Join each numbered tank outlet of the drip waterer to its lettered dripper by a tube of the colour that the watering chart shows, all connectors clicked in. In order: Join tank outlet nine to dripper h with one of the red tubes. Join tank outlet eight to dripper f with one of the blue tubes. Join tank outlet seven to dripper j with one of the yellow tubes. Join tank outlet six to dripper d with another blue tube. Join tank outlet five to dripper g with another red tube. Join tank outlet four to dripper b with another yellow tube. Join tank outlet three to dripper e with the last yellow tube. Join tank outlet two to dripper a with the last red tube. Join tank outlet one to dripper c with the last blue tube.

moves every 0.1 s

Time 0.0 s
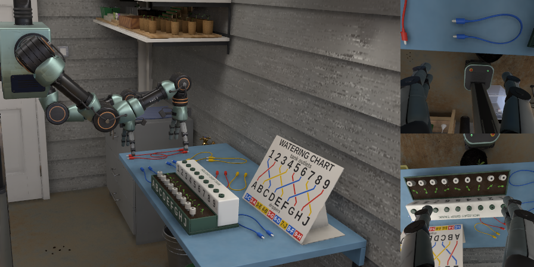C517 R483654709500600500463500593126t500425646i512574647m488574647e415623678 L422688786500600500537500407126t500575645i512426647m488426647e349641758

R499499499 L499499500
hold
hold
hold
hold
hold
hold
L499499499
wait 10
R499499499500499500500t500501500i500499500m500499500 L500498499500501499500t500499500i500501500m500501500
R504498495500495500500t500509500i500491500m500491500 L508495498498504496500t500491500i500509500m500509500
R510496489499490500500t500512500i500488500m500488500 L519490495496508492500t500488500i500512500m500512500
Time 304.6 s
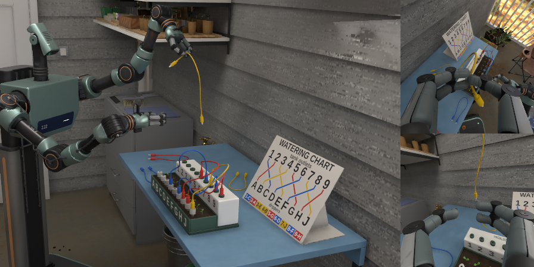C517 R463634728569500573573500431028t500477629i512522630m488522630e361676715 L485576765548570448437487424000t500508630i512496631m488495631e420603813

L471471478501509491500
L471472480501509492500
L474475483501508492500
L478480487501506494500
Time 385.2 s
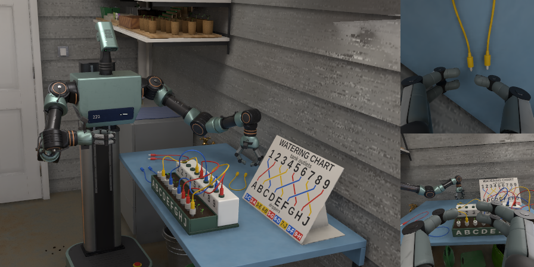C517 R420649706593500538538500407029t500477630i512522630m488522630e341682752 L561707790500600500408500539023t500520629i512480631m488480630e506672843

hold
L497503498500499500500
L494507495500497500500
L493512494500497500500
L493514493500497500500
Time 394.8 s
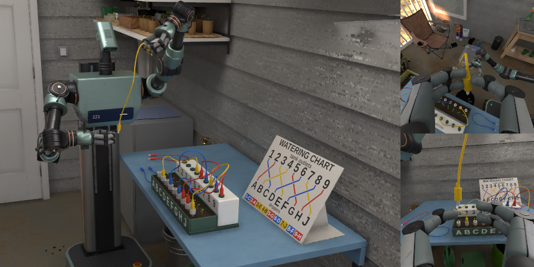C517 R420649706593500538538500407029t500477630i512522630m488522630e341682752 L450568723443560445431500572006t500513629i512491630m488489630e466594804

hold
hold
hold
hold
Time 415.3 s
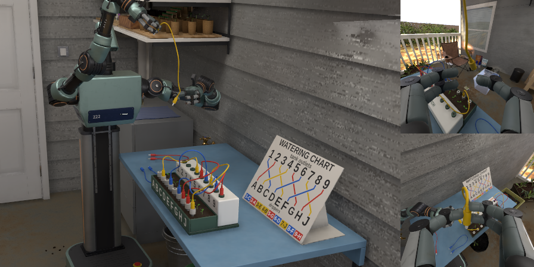C517 R461551750578560484480500402006t500487628i512509630m488511630e386589772 L483626767456514411410500544028t500523629i512478630m488478631e516653890

hold
hold
hold
hold
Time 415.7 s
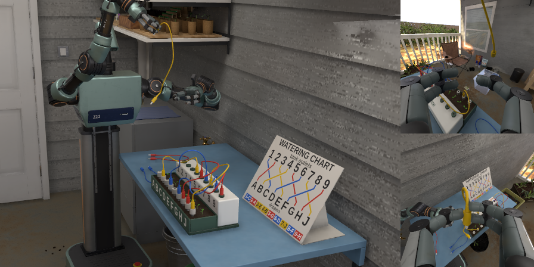C517 R461551750578560484480500402006t500487628i512509630m488511630e386589772 L483626767456514411410500544028t500523629i512478630m488478631e516653890

hold
hold
hold
hold
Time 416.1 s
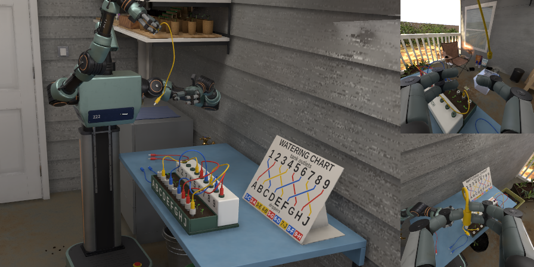C517 R461551750578560484480500402006t500487628i512509630m488511630e386589772 L483626767456514411410500544028t500523629i512478630m488478631e516653890

hold
hold
hold
hold
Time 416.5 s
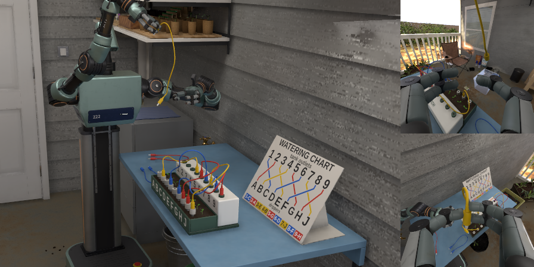C517 R461551750578560484480500402006t500487628i512509630m488511630e386589772 L483626767456514411410500544028t500523629i512478630m488478631e516653890

hold
hold
hold
hold
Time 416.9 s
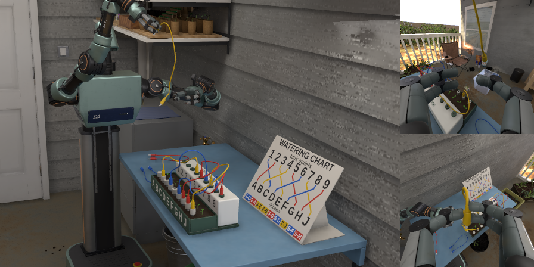C517 R461551750578560484480500402006t500487628i512509630m488511630e386589772 L483626767456514411410500544028t500523629i512478630m488478631e516653890

hold
hold
hold
hold
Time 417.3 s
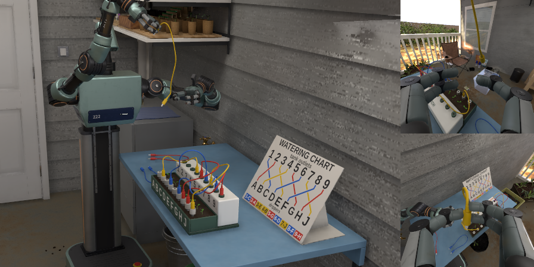C517 R461551750578560484480500402006t500487628i512509630m488511630e386589772 L483626767456514411410500544028t500523629i512478630m488478631e516653890

hold
hold
hold
hold
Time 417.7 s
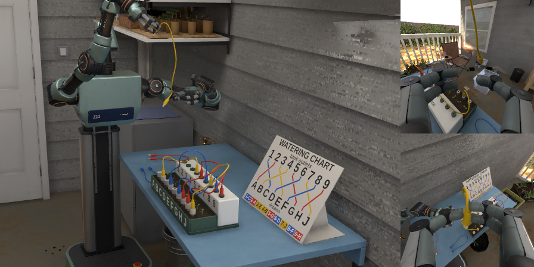C517 R461551750578560484480500402006t500487628i512509630m488511630e386589772 L483626767456514411410500544028t500523629i512478630m488478631e516653890

hold
hold
hold
hold
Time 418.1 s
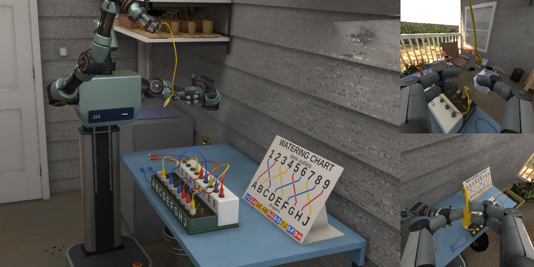C517 R461551750578560484480500402006t500487628i512509630m488511630e386589772 L483626767456514411410500544028t500523629i512478630m488478631e516653890

hold
hold
hold
hold
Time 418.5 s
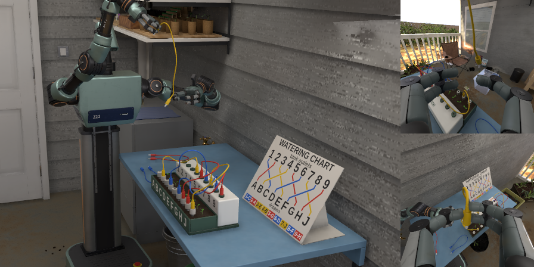C517 R461551750578560484480500402006t500487628i512509630m488511630e386589772 L483626767456514411410500544028t500523629i512478630m488478631e516653890

hold
hold
hold
hold
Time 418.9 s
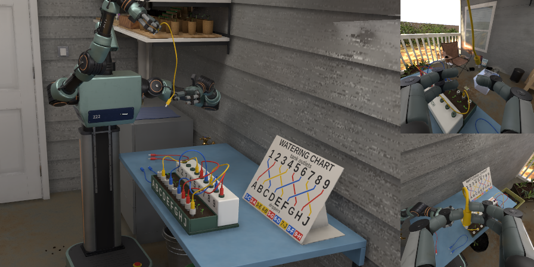C517 R461551750578560484480500402006t500487628i512509630m488511630e386589772 L483626767456514411410500544028t500523629i512478630m488478631e516653890

hold
hold
hold
hold
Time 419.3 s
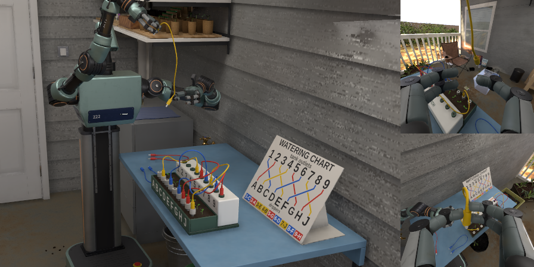C517 R461551750578560484480500402006t500487628i512509630m488511630e386589772 L483626767456514411410500544028t500523629i512478630m488478631e516653890

hold
hold
hold
hold
L496500499497501504500
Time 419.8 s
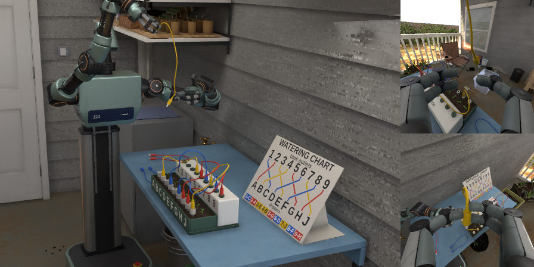C517 R461551750578560484480500402006t500487628i512509630m488511630e386589772 L483626767456514411410500544028t500523629i512478630m488478631e516653890

L494501497493503507500
L492501495489504511500
L490501493486504513500
L489502493486504514500
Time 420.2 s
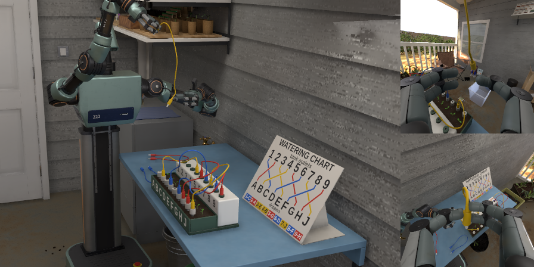C517 R461551750578560484480500402006t500487628i512509630m488511630e386589772 L480626765452495413413494549028t500523629i512478630m488478631e513664887

L489501493487504513500
L489501493487505513500
L489500492488504512500
L489499490489504511500
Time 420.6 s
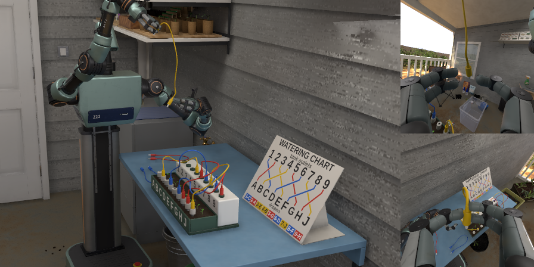C517 R461551750578560484480500402006t500487628i512509630m488511630e386589772 L476627762450471419418487555028t500523629i512478630m488478631e502686877

L488497489490503509500
L488495488494502506500
L489493487497501503500
L491493489
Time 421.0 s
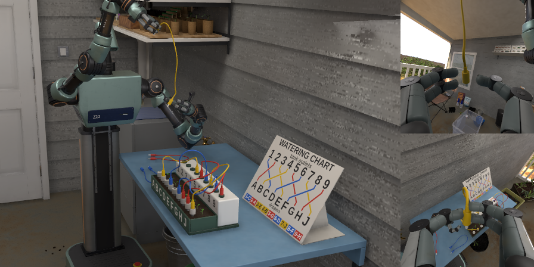C517 R460551750578560484480500402006t500487628i512509630m488511630e386589772 L472625757451458424421485560028t500523629i512478630m488478631e488698863

L493494491
L495496496
hold
hold
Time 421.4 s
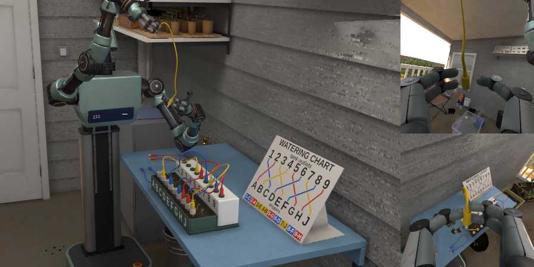C517 R461551750578560484480500402006t500487628i512509630m488511630e386589772 L470623754451458424421485560028t500523629i512478630m488478631e485700858

L499499501
hold
hold
hold
hold
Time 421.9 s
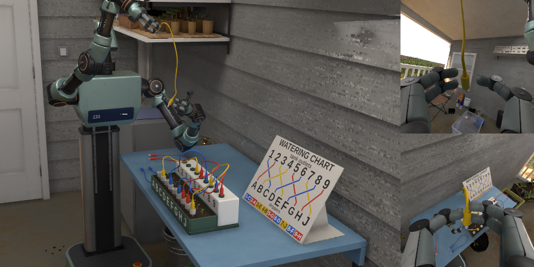C517 R461551750578560484480500402006t500487628i512509630m488511630e386589772 L470623754451458424421485560028t500523629i512478630m488478631e485700858

L498499500
hold
hold
hold
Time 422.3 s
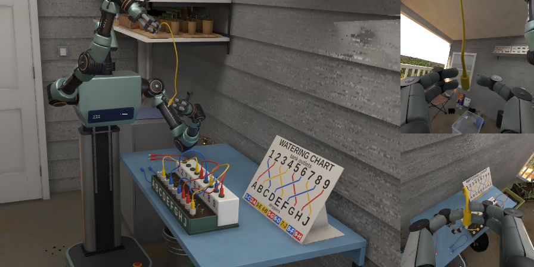C517 R461551750578560484480500402006t500487628i512509630m488511630e386589772 L470624754451458424421485560028t500523629i512478630m488478631e485700857

hold
hold
L501499500502500498500t500494500i500505500m500505500
L503499500503500497500
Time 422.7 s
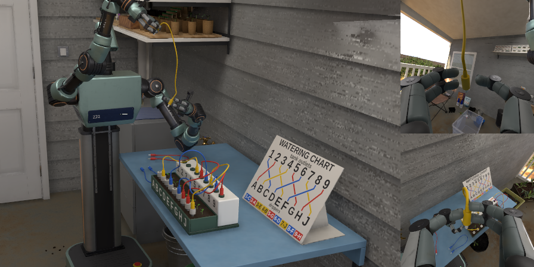C517 R460551750578560484480500402006t500487628i512509630m488511630e386589772 L471624754450460423421485559023t500520630i512480630m488480631e485699858

L503499501503500498500i500505500m500505500
Lt500497500i500505500m500505500
Li500505500m500505500
L498499500t500498500i500505500m500505500
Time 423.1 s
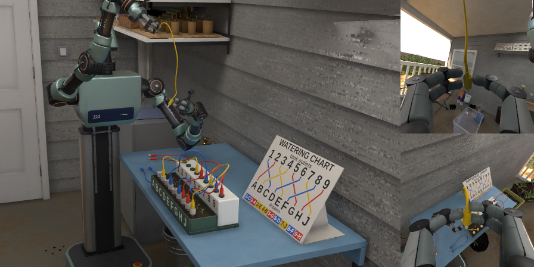C517 R461551750578560484480500402006t500487628i512509630m488511630e386589772 L471624754450462423421485559014t500516630i512486630m488486631e488698858

Lt500497500i500505500m500505500
R498500500 L499499500t500496500i500505500m500505500
R500506493500498498500 L501500497500499499500t500501500i500505500m500501500
R502515484501495497500 L504500492500498498500t500498498i500502499m500502498
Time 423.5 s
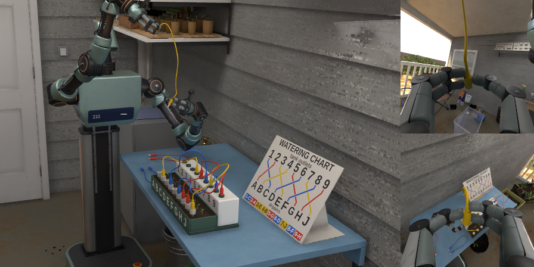C517 R461553748580559485481500402006t500487628i512509630m488511630e386590771 L472624753450462422420485558010t500516630i512490631m488489631e488698858

R503528471502491495500 L507501487501496497500t500491494i500506496m500508495
R503537463502489493500 L509502483502495496500t500485491i500509494m500511494
R502547458502489491500 L512503478502494495500i500510494m500512494
R500551459501490489500 L514503475502493494500t500487492
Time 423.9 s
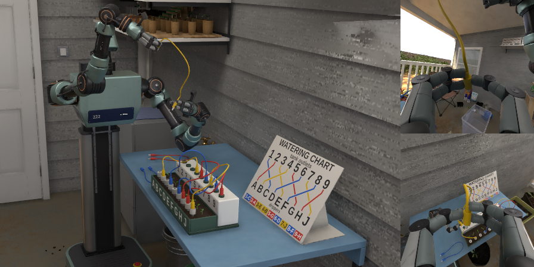C517 R463569733586550498496504400006t500487628i512509630m488511630e387607760 L477625745454466418416489552006t500514629i512491630m488490630e486697852

R498553461501492488500 L515503473503492494500t500487492
R496555462500494487500 L516504471504491494500
R493555463498496486500 L516504469505491494500
R491555464497499486500 L515505468506492493500
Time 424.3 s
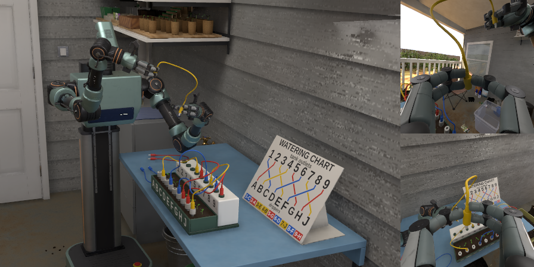C517 R461591718594533505504502400006t500487628i512509630m488511630e383635751 L484628732461475411409494542006t500513629i512491630m488490630e484695841

R489556465497502486500 L513505467507492493500
R487556467497504485500 L512505466508492494500
R484556469496506486500 L510505466508492494500
R482556470496509488500 L509506467509493493500
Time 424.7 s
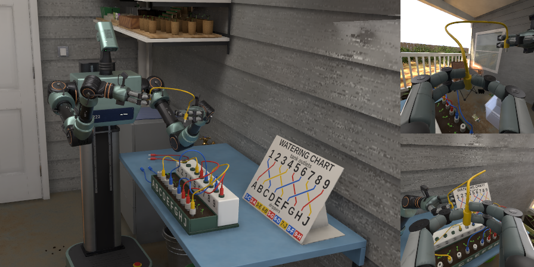C517 R456614703599514496497496400006t500487628i512509630m488511630e374662752 L489631717469488406405499532006t500513629i512491630m488490630e481690829

R481556473497511489500 L506506467510493493500
R481557475497511490500 L504506466511493493500
R478558475497513492500 L502505467511493493500
R476556476497514494500 L499505471511494493500
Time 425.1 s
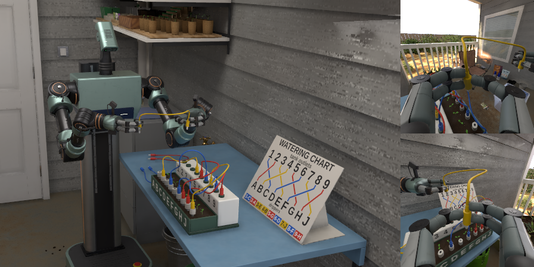C517 R447638692598501479479493402006t500487628i512509630m488511630e363683760 L491634703477505403403505523006t500513629i512491630m488490630e476682816

R476553481497514495500 L497504477510496494500
R476550486497513496500 L496502482509497495500
R480539491498510498500 L497501487507497496500
R484528494499508499500 L497501491505498497500
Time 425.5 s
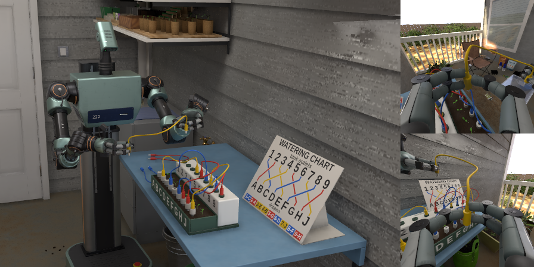C517 R438656686593496463463491407006t500487628i512509630m488511630e353696769 L490636696482518403402509520006t500513629i512491630m488490630e473676809

R491513497 L498500496
R497505500 L499499499
hold
hold
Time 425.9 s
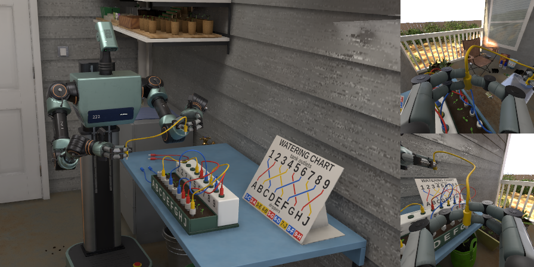C517 R437659685592496461461491408006t500487628i512509630m488511630e351698771 L489636695482519403402509520006t500513629i512491630m488490630e472674807

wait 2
R501498501499500500500 L500499502
L501499502
hold
R500499501
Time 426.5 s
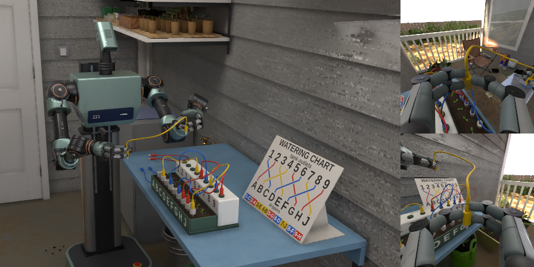C517 R437659685592496461461491408006t500487628i512509630m488511630e352698771 L490637695482519403402509520006t500513629i512491630m488490630e472674807

L499498501
hold
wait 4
B500497502
B499491508
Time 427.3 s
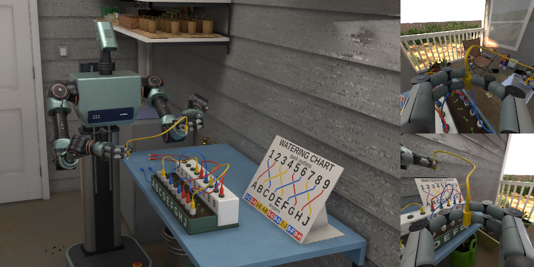C517 R438659685592496462461491408006t500487628i512509630m488511630e352698771 L490636695482519403402509520006t500513629i512491630m488490630e472674807

B499482516
B499473525
B499463533
R497499499 B498455541
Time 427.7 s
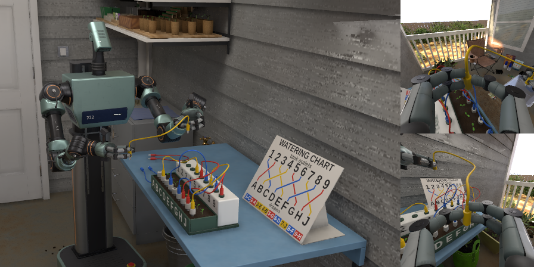C517 R440659685595496469468491406006t500487628i512509630m488511630e348698765 L492636699490519402401509512006t500513629i512491630m488490630e466674809

B499449547
B499443553
B499437558
B499431563
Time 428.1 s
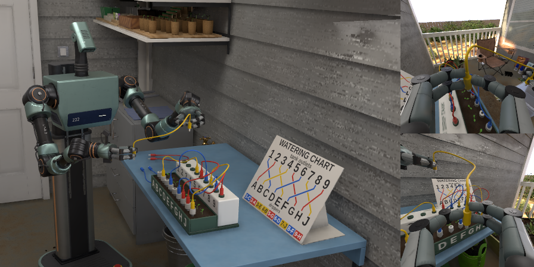C517 R445659685599496484483491402006t500487628i512509630m488511630e342698751 L493636707505519402400509497006t500513629i512491630m488490630e452674812

B500427566
B500425568
B499426567
B499425569
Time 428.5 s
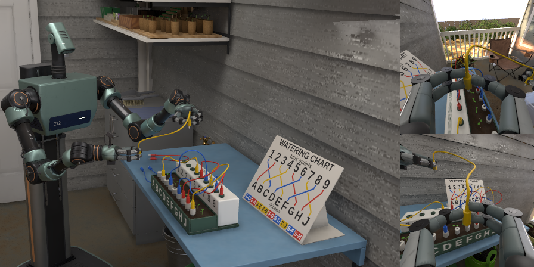C517 R449659686600496503503491400006t500487628i512509630m488511630e336698731 L493636716524519405403509478006t500513629i512491630m488490630e432674812

B500429566
B500430565
B499433561
B499439555
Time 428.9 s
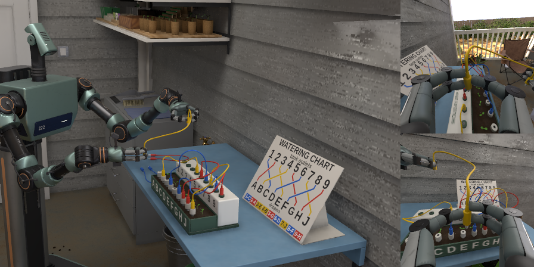C517 R454659688598496521520491402006t500487628i512509630m488511630e335698712 L492636725540519411409509461006t500513629i512491630m488490630e415674809

B499445550
B499451546
B499460537
B499469529
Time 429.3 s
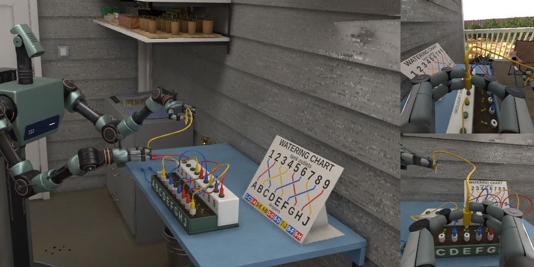C517 R458659689594496533532491406006t500487628i512509630m488511630e337698698 L490636731551519416414510450006t500513629i512491630m488490630e403674804

B499477522
B499486513
hold
hold
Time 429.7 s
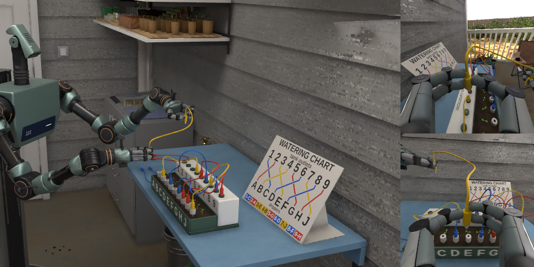C517 R458659690593496536535491407006t500487628i512509630m488511630e337698693 L489636733554519418416510447006t500513629i512491630m488490630e399674803

hold
hold
hold
hold
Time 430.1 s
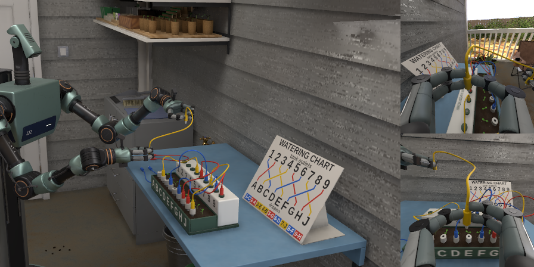C517 R459659690593496536535491407006t500487628i512509630m488511630e337698693 L490636734554519418416509447006t500513629i512491630m488490630e399674803

R500505500 L502507499
R502512500500499500500 L508516498500499499500
R504520500500498500500 L514528496
R506526499500498500500 L518536495500498499500
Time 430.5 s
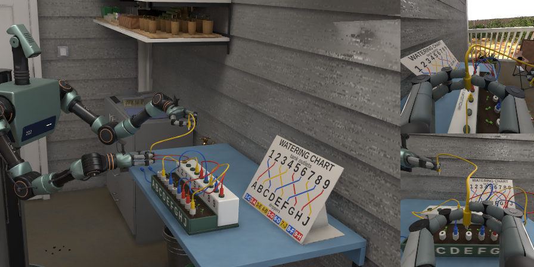C517 R460665690593496537537491407006t500487628i512509630m488511630e337698693 L494645732555519418416510446006t500513629i512491630m488490630e398675803

R506533498500498500500 L520543494500498499500
R507537497 L520544494501498499500
R510535497 L516541495
R516530499501500499500 L511537496500499499500
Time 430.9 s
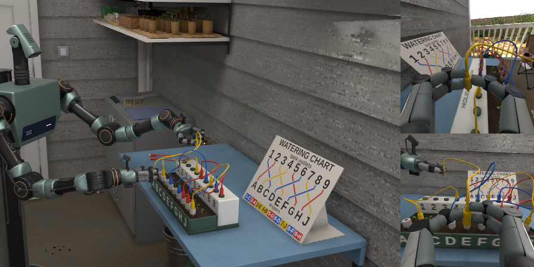C517 R464680689592495539538491408006t500487628i512509630m488511630e336699694 L502663729556519420417511445006t500513629i512491630m488490630e398676802

R522519503 L505528498
R526513507 L502521499
R526506510 L499516500
R523504512 L496515499
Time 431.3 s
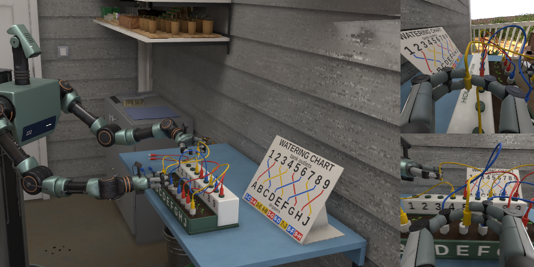C517 R475685691592494539538492408006t500487628i512509630m488511630e345693695 L503672729557518420418512444006t500513629i512491630m488490630e397678803

R519502512 L493513498
R515501512 L490512496
R510500509499500501500 L488508495
R507500508 L486507495
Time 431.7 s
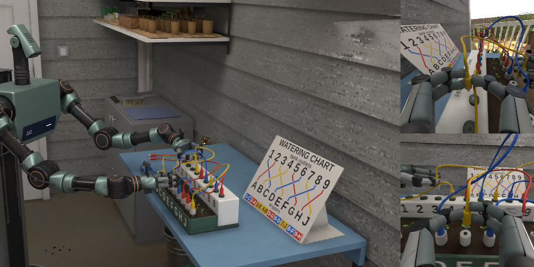C517 R481686696592495539538491408006t500487628i512509630m488511630e351688697 L500677727557518420418512444006t500513629i512491630m488490630e393682802

R504500505 L490503496
R501499502
hold
hold
R498501499 L498501500
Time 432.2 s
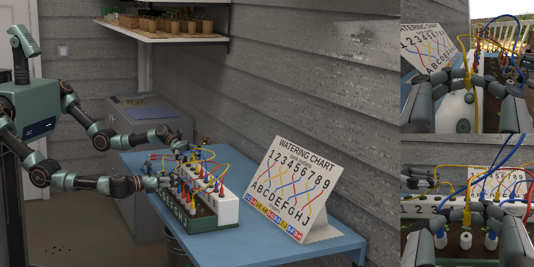C517 R483686696592495539538491408006t500487628i512509630m488511630e352686698 L498678726557518420418512444006t500513629i512491630m488490630e392683801

R498504499 L498505500
R498506500 L498507500
R499506500 L498507500
R499507500 L498507500
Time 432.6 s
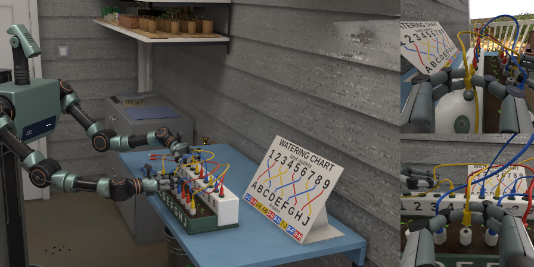C517 R482689696592495539538491408006t500487628i512509630m488510630e352686697 L498681726557518420418512444006t500513629i512491630m488490630e391684802

R499507500 L498507500
R499510500 L499508500
R500511500 L500509499
R500510500500500501500 L501509499501500501500
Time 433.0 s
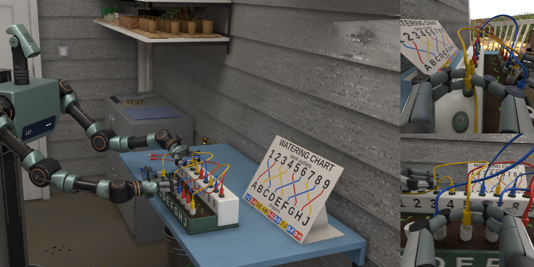C517 R482691696592495539538491408006t500487628i512509630m488510630e353686697 L498683726557518420418512444006t500513629i512491630m488489630e391684802

R500511500500500502500 L500510500
R500513500 L500512500
R500513500 L500513499501500502500
R501515500500500503500 L500514499502500503500
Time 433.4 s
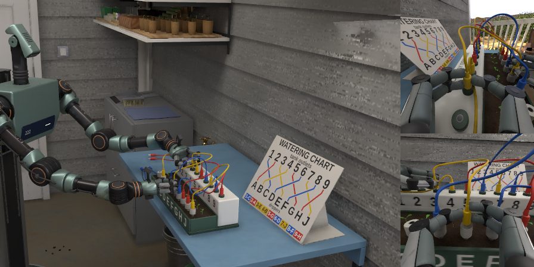C517 R482693696592496539538491408006t500487628i512509630m488510631e353685697 L498684726557519420418512444006t500513629i512491630m488489630e391684802

R501516500500500504500 L500515499503500503500
R500516500501500501500 L500515499500500501500
R500516500502500498500 L500515500497500499500
R500512500501500499500 L500511500
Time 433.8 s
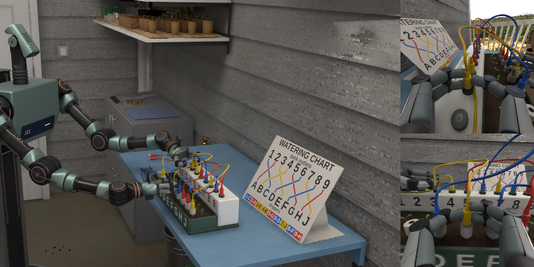C517 R482693696592494539538491408006t500487628i512509630m488510631e354684697 L498685726558516420418512443006t500513629i512491630m488489631e391684802

R500508500 L500507499501500501500
R500507500499500502500 L500507499502500502500
hold
hold
